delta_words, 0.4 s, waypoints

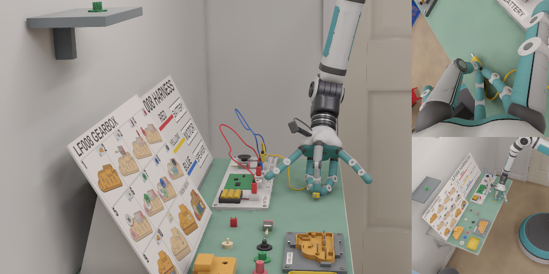R 237 504 1489, -18 77 -61, 22 63 74, 7, tips 0 -13 147, 109 -36 133, 7 7 145, -7 8 145, -113 -36 129. Camera 521, -1 24 97, 100 4 0

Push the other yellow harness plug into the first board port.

R down 2 tipaway 0 open 27t500493500i504499496m508517502r492515502l500500500
